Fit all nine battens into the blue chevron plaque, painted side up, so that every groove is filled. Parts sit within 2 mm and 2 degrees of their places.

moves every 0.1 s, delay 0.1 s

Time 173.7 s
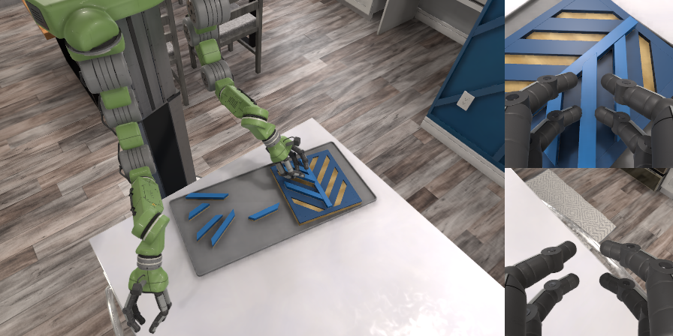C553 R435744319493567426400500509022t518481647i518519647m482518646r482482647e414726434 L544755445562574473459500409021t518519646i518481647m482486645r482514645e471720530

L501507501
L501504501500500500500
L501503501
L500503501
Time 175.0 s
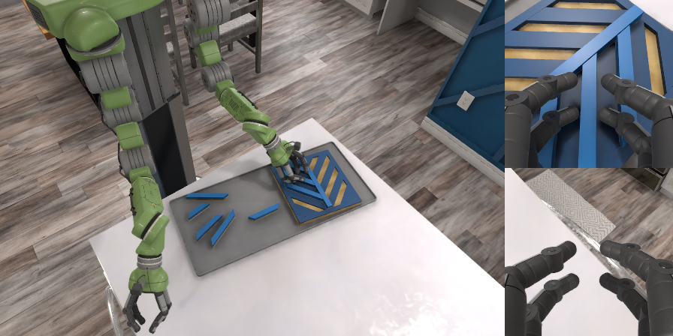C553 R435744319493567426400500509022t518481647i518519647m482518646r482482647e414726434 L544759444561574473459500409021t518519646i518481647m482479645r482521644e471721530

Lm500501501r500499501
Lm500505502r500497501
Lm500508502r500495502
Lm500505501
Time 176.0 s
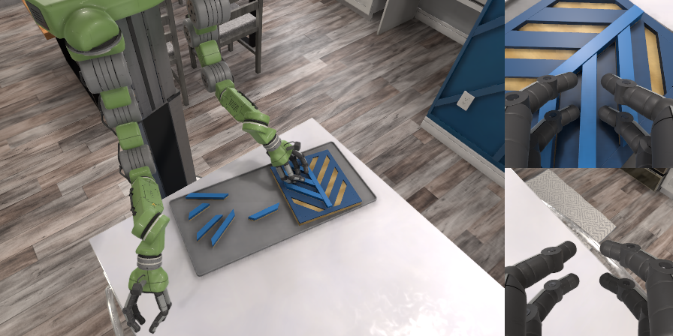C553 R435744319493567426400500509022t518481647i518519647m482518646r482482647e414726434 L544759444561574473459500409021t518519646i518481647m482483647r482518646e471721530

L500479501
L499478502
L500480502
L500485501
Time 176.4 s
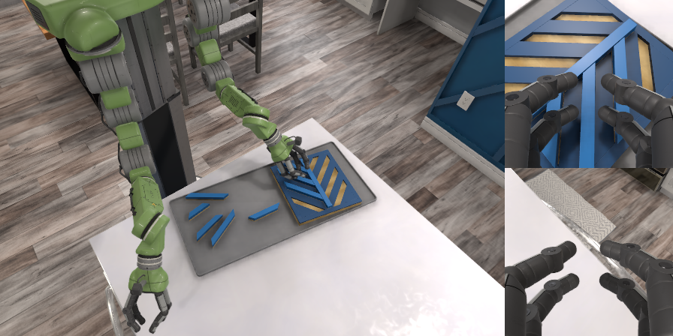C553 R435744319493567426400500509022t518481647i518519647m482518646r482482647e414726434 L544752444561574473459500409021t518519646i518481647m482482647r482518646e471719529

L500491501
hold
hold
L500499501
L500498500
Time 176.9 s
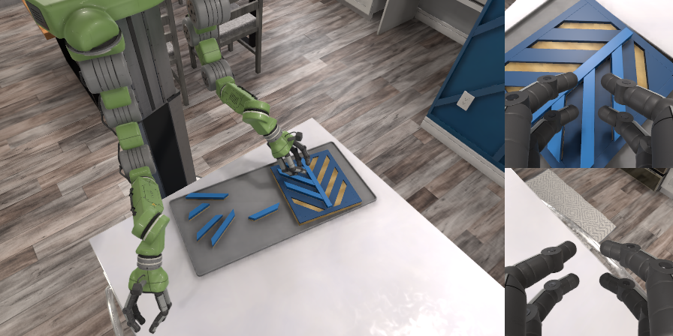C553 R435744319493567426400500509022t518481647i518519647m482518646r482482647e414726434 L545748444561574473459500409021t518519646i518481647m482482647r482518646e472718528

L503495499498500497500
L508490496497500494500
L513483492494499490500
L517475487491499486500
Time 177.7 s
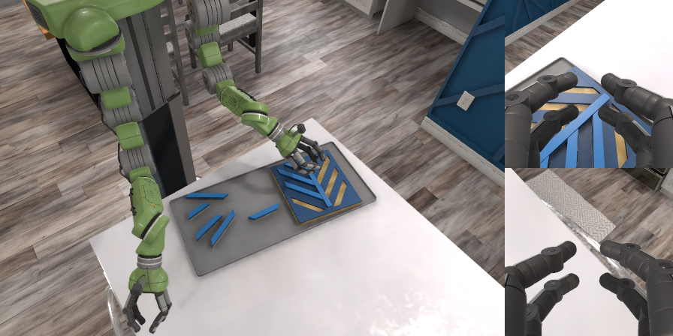C553 R435744319493567426400500509022t518481647i518519647m482518646r482482647e414726434 L555729433580544459457494410021t518519646i518481647m482482647r482518646e472721527

L498445469482510477500
L490446468482513478500
L481449468482515480500
L473451468484517481500
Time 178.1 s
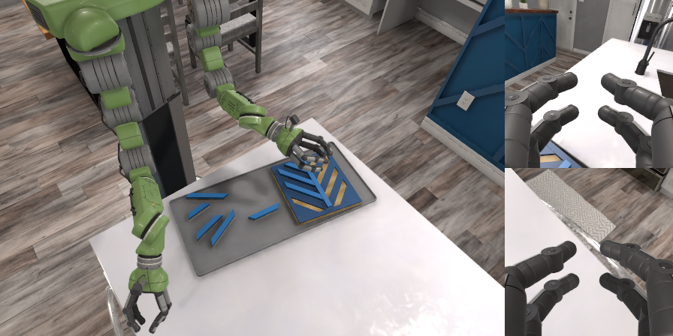C553 R435744319493567426400500509022t518481647i518519647m482518646r482482647e414726434 L552703417578502438438487422021t518519646i518481647m482482647r482518646e473725524

L464456469486520482500
L458461470488522483500
L452468472490524485500
L448475473492525486500
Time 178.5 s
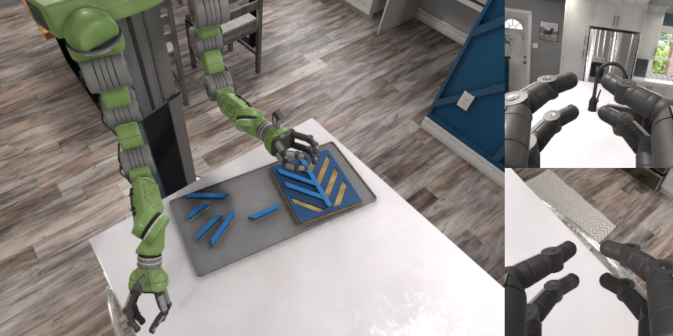C553 R435744319493567426400500509022t518481647i518519647m482518646r482482647e414726434 L534686404554474420416492446021t518519646i518481647m482482647r482518646e473726523

L443482476494527487500
L440489479497527488500
L438497483501527490500
L437504486503528490500e499475500
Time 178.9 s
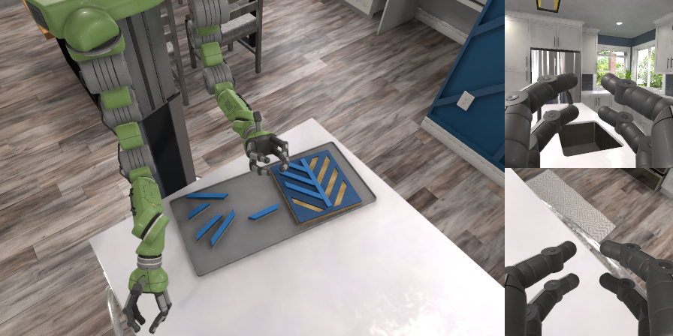C553 R435744319493567426400500509022t518481647i518519647m482518646r482482647e414726434 L509680395517463409402505480021t518519646i518481647m482482647r482518646e472715524

L437513489506528490500e501491497
Re500501499 L439521491510527491500e501497496
L442528495513526491500e501498496
L445534500515525491500e501498495
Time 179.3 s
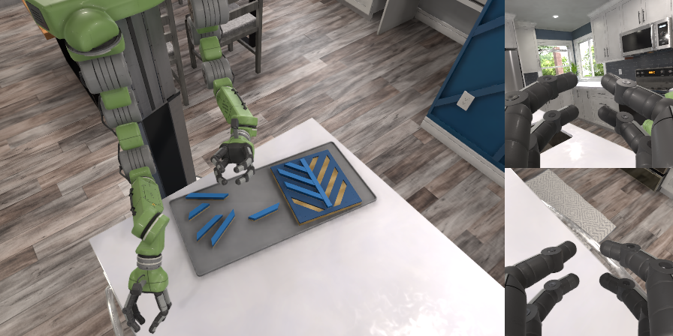C553 R435744319493567426400500509022t518481647i518519647m482518646r482482647e414727434 L482688391478475406403517518021t518519646i518481647m482482647r482518646e472712523

L449540505518523491500e501499496
L453544509520522491500e501500495
L460550514522520491500e501499495
L467553517524517490500e501499495
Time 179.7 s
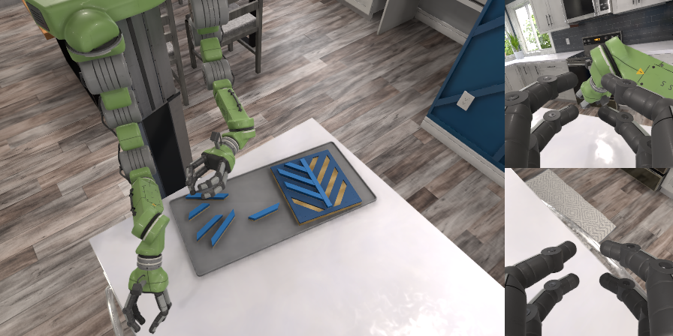C553 R435744319493567426400500509022t518481647i518519647m482518646r482482647e414727434 L464704393451499413415520548021t518519646i518481647m482482647r482518646e472712522

L474556521526515489500e501497495
Re500500500 L481557524527513488500e501496494
L490553527527510487500e501498494
L496549528526508487500e501499495
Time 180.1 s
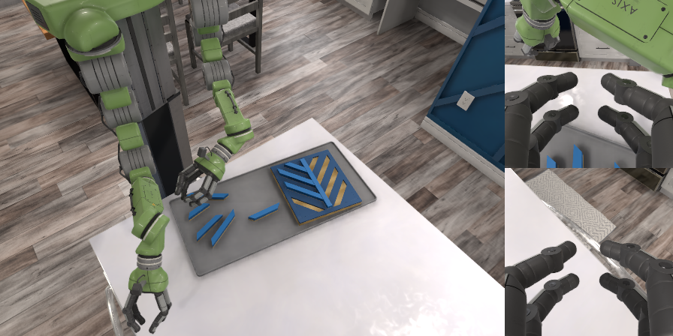C553 R435744319493567426400500509022t518481647i518519647m482518646r482482647e414727434 L454731404438542433430510571021t518519646i518481647m482482647r482518646e472712520

L502540525522505489500
L504530521517503490500
L504521515512502493500e500501497
L503512510508501495500e501504497
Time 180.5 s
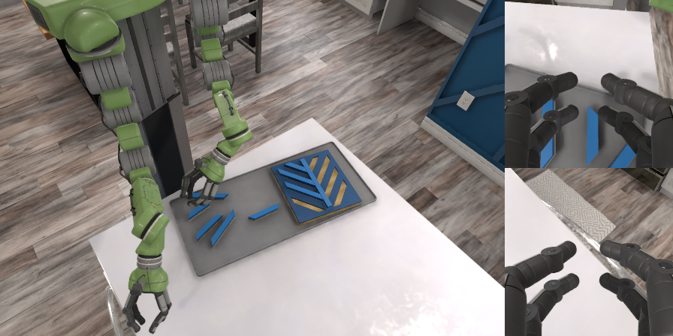C553 R435744319493567426400500509022t518481647i518519647m482518646r482482647e414727434 L455746413443565450435501576021t518519646i518481647m482482647r482518646e473711519

L502506506
Re499491501 Le500501499
hold
hold
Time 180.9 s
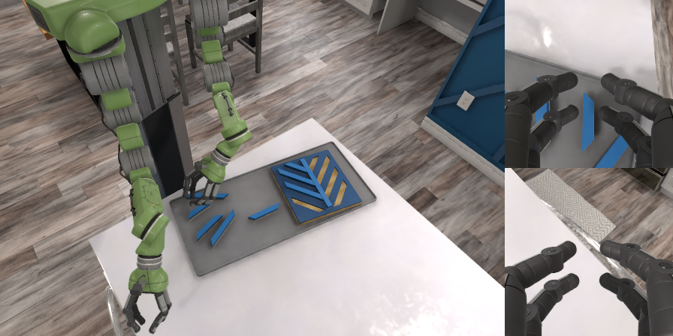C553 R435744319493567426400500509022t518481647i518519647m482518646r482482647e414725434 L456747414444568452435500576021t518519646i518481647m482482647r482518646e473712519

hold
L500505501
L500513501
L500518501
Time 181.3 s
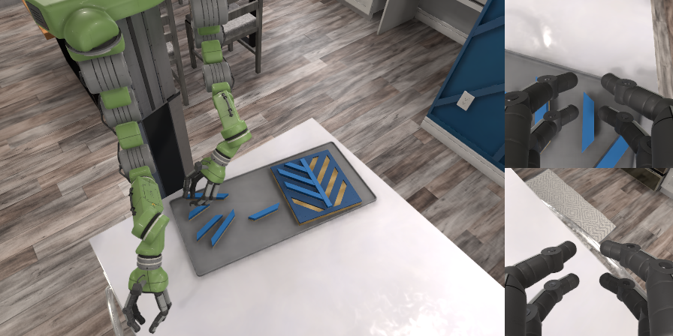C553 R435744319493567426400500509022t518481647i518519647m482518646r482482647e414726434 L456750414444568452435500576021t518519646i518481647m482482647r482518646e473713519

L500519502
L499517502
L499513502
L500506502
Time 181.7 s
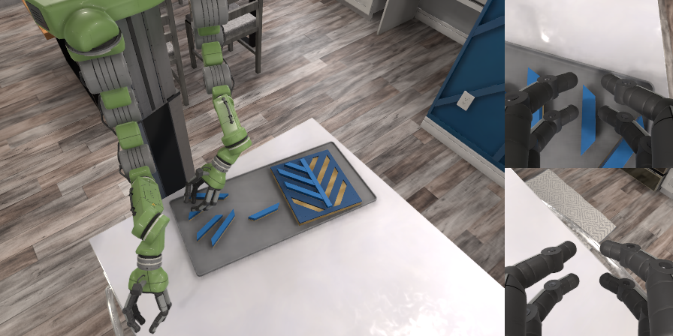C553 R435744319493567426400500509022t518481647i518519647m482518646r482482647e414726434 L456757414444568452435500576021t518519646i518481647m482482647r482518646e472715519

L500502502
hold
hold
L500504501
L500509501
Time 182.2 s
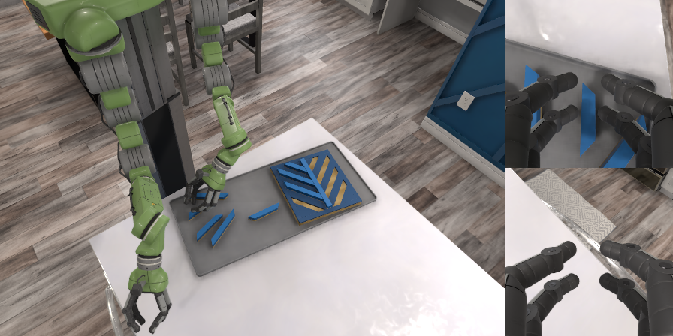C553 R435744319493567426400500509022t518481647i518519647m482518646r482482647e414726434 L456758414444568452435500576021t518519646i518481647m482482647r482518646e472715519

L499511501
L499509501
L500507502
L500505502
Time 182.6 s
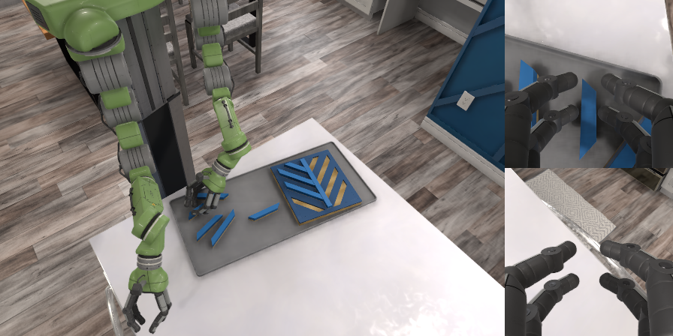C553 R435744319493567426400500509022t518481647i518519647m482518646r482482647e414726434 L456762414444568452435500576021t518519646i518481647m482482647r482518646e472717519

hold
hold
hold
Lm500517494r500483494
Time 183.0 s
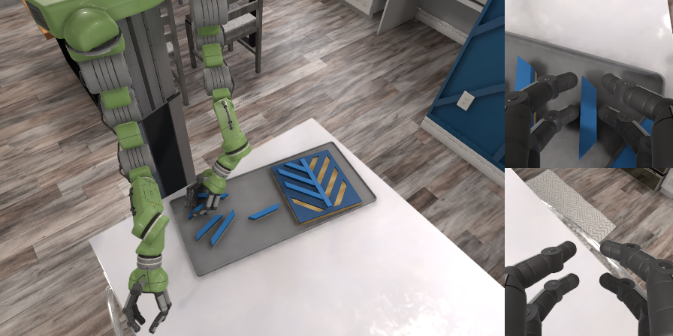C553 R435744319493567426400500509022t518481647i518519647m482518646r482482647e414726434 L456763414444568452435500576021t518519646i518481647m482482647r482518646e472717519

Lm500518493r500482493
Lm500517492r500483492
Lm500517492r500483492
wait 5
L500494501
L500487502
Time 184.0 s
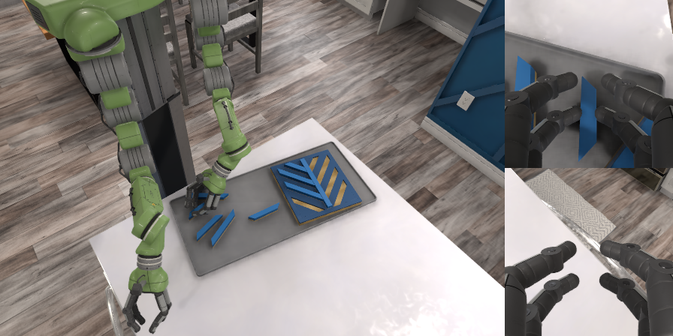C553 R435744319493567426400500509022t518481647i518519647m482518646r482482647e414726434 L456763414444568452435500576021t518519646i518481647m482486645r482514645e472717519

L503478503
L507473505500499500500
L521474511500497500500
L535481519500496500500
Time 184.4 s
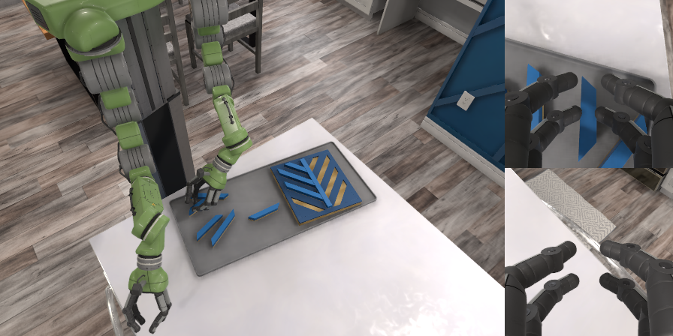C553 R435744319493567426400500509022t518481647i518519647m482518646r482482647e414726434 L458754415445568452434500575021t518519646i518481647m482486645r482514645e473714521

L546489524500494500500
L552495527500494500500
L554499528500494500500
L554500527500493500500
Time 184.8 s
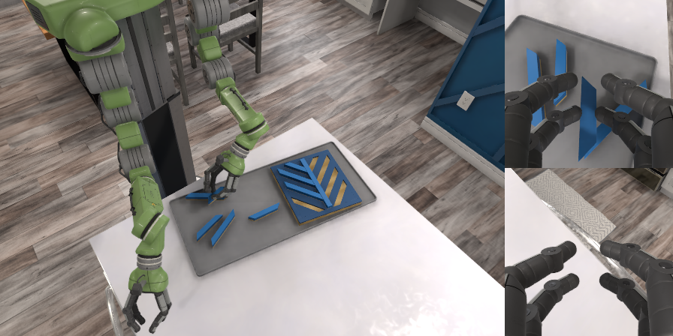C553 R435744319493567426400500509022t518481647i518519647m482518646r482482647e414726434 L478750424449568447428500570021t518519646i518481647m482486645r482514645e474712526

L554501527500493500500
L554500528500493499500e508502500
L554500528501493499500e511503498
L555500528501493499500e515502496
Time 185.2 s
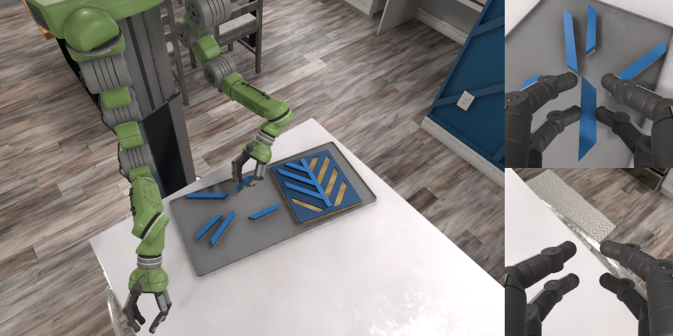C553 R435744319493567426400500509022t518481647i518519647m482518646r482482647e414726434 L497750433453567443422500563021t518519646i518481647m482486645r482514645e475712527

Re500497499 L555499527500493500500e518500495
L554500528500493500500
L554500528500493500500
L553500527500494499500
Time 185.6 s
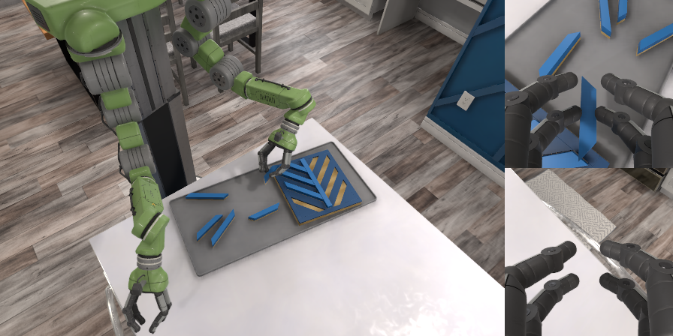C553 R435744319493567426400500509022t518481647i518519647m482518646r482482647e414726434 L523750445460567438416500554021t518519646i518481647m482486645r482514645e484712525

L551500526501494499500
L548500524501494499500
L542500522500494499500
L537501519500495500500
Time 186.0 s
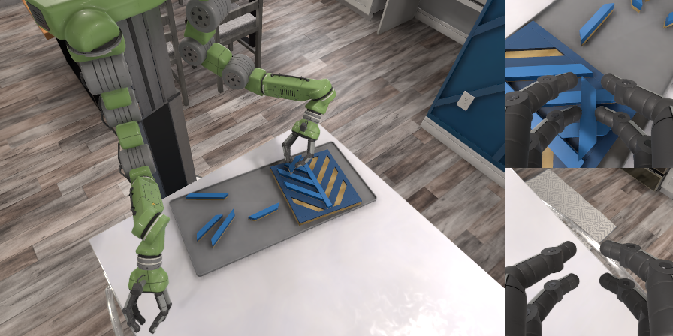C553 R435744319493567426400500509022t518481647i518519647m482518646r482482647e414726434 L542750453465568436412500548021t518519646i518481647m482486645r482514645e493711524

L530502516500496500500
L525502513501496499500
L517504510
L511504507
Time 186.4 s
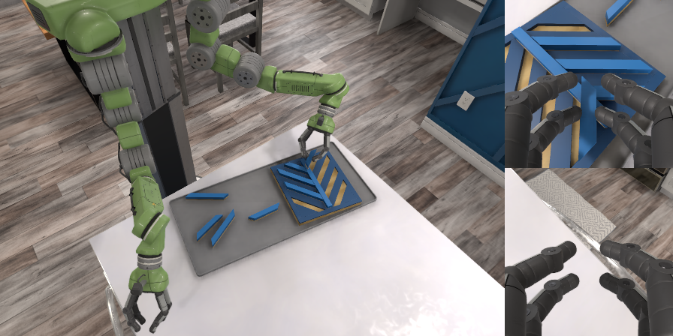C553 R435744319493567426400500509022t518481647i518519647m482518646r482482647e414726434 L557751460469568434409500542021t518519646i518481647m482486645r482514645e503709524

L505503503500499500500
hold
hold
L499499501500500499500
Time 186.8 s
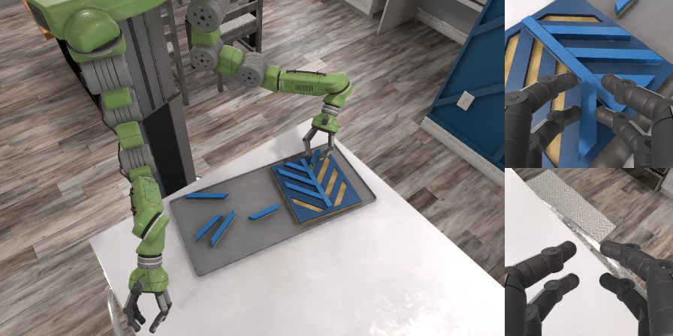C553 R435744319493567426400500509022t518481647i518519647m482518646r482482647e414726434 L559753461470568433409500541021t518519646i518481647m482486645r482514645e504709524

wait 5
L499499500
hold
hold
hold
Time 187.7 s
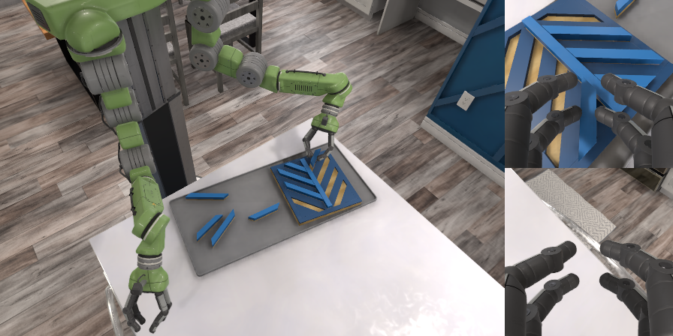C553 R435744319493567426400500509022t518481647i518519647m482518646r482482647e414726434 L559753461470568433409500541021t518519646i518481647m482486645r482514645e503709524

L498503501
L498507501
L498510501
L499509500
L499507500
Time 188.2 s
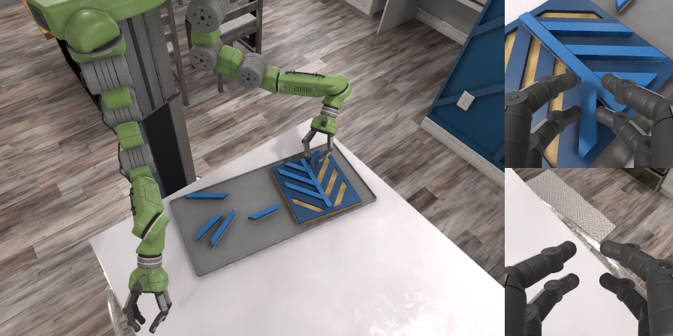C553 R435744319493567426400500509022t518481647i518519647m482518646r482482647e414726434 L558756461470568433409500541021t518519646i518481647m482486645r482514645e503710524

L499504500
L498503500
L498503500
L499504501
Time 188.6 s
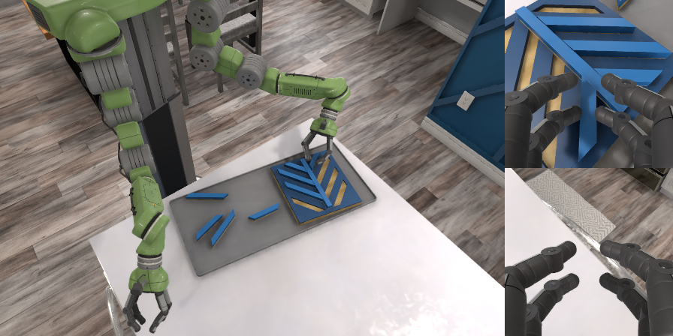C553 R435744319493567426400500509022t518481647i518519647m482518646r482482647e414726434 L558758460470568433409500541021t518519646i518481647m482486645r482514645e503711524

L500504501
hold
hold
hold
